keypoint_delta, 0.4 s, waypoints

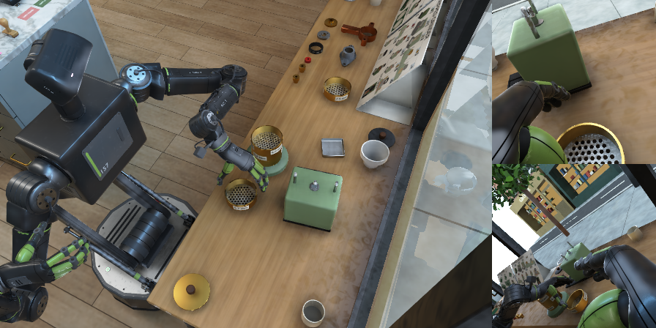R -448 795 375, 40 13 91, 92 -7 -40, 96, tips 15 -12 123, 21 106 124, 4 106 125, -13 107 122, -28 104 102. L -58 1008 623, -1 94 -33, -98 6 20, 96, tips 15 20 118, 21 -114 120, 4 -115 121, -13 -115 117, -28 -112 97. Base. Camera 1085, -4 82 57, 100 5 0

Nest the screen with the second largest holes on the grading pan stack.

R500500500t500500500i500500500r500500500 L499553504498499499498501499t500500500i500500500m500500500r500501500l500500500 B500500500
